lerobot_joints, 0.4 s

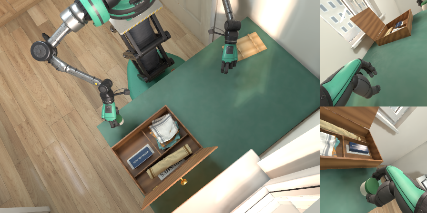R joints -19 76 -6 119 24 -65 85, 396 -422 879, 1 -1 -100, 77 -63 1, 39, tips 15 18 124, 24 73 125, 6 71 125, -10 43 56, -22 41 51. L joints 28 52 -37 97 76 -39 -27, 526 196 904, 19 -17 -97, -69 68 -25, 30, tips 15 -24 125, 24 -69 125, 6 -69 125, -10 -40 66, -21 -39 60. Torso joints 337. Base. Camera 960 -348 2203, -34 11 -93, 58 81 -12
{"right_j1.pos": -18.8, "right_j2.pos": 75.5, "right_j3.pos": -5.9, "right_j4.pos": 119.0, "right_j5.pos": 24.4, "right_j6.pos": -64.8, "right_j7.pos": 84.9, "right_grip.pos": 41, "right_thumb_x.pos": 14.9, "right_thumb_y.pos": 18.5, "right_thumb_z.pos": 124.4, "right_index_x.pos": 23.8, "right_index_y.pos": 73.4, "right_index_z.pos": 125.2, "right_middle_x.pos": 6.5, "right_middle_y.pos": 71.4, "right_middle_z.pos": 125.3, "right_ring_x.pos": -10.5, "right_ring_y.pos": 43.0, "right_ring_z.pos": 55.8, "right_little_x.pos": -21.9, "right_little_y.pos": 41.5, "right_little_z.pos": 50.9, "left_j1.pos": 27.5, "left_j2.pos": 52.0, "left_j3.pos": -37.4, "left_j4.pos": 96.6, "left_j5.pos": 75.8, "left_j6.pos": -39.3, "left_j7.pos": -26.9, "left_grip.pos": 31, "left_thumb_x.pos": 15.0, "left_thumb_y.pos": -23.9, "left_thumb_z.pos": 124.7, "left_index_x.pos": 23.6, "left_index_y.pos": -69.1, "left_index_z.pos": 125.3, "left_middle_x.pos": 6.3, "left_middle_y.pos": -69.2, "left_middle_z.pos": 125.2, "left_ring_x.pos": -9.8, "left_ring_y.pos": -40.1, "left_ring_z.pos": 65.8, "left_little_x.pos": -21.5, "left_little_y.pos": -38.9, "left_little_z.pos": 59.7, "t1.pos": 336.9, "forward.pos": 0.0, "left.pos": 0.0, "turn_left.pos": 0.0}

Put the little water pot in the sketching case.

{"right_j1.pos": -16.4, "right_j2.pos": 79.7, "right_j3.pos": -2.7, "right_j4.pos": 120.2, "right_j5.pos": 31.5, "right_j6.pos": -67.3, "right_j7.pos": 82.9, "right_grip.pos": 25, "right_thumb_x.pos": 16.8, "right_thumb_y.pos": 40.0, "right_thumb_z.pos": 119.5, "right_index_x.pos": 22.3, "right_index_y.pos": 61.8, "right_index_z.pos": 122.7, "right_middle_x.pos": 6.3, "right_middle_y.pos": 61.1, "right_middle_z.pos": 122.4, "right_ring_x.pos": -10.7, "right_ring_y.pos": 43.3, "right_ring_z.pos": 55.6, "right_little_x.pos": -21.4, "right_little_y.pos": 41.2, "right_little_z.pos": 51.1, "left_j1.pos": 27.5, "left_j2.pos": 52.0, "left_j3.pos": -37.4, "left_j4.pos": 96.7, "left_j5.pos": 75.7, "left_j6.pos": -39.4, "left_j7.pos": -26.7, "left_grip.pos": 31, "left_thumb_x.pos": 15.1, "left_thumb_y.pos": -23.8, "left_thumb_z.pos": 124.7, "left_index_x.pos": 23.6, "left_index_y.pos": -69.1, "left_index_z.pos": 125.3, "left_middle_x.pos": 6.3, "left_middle_y.pos": -69.3, "left_middle_z.pos": 125.2, "left_ring_x.pos": -9.8, "left_ring_y.pos": -40.0, "left_ring_z.pos": 65.6, "left_little_x.pos": -20.9, "left_little_y.pos": -39.0, "left_little_z.pos": 59.1, "t1.pos": 335.9, "forward.pos": 0.0, "left.pos": 0.0, "turn_left.pos": 0.0}
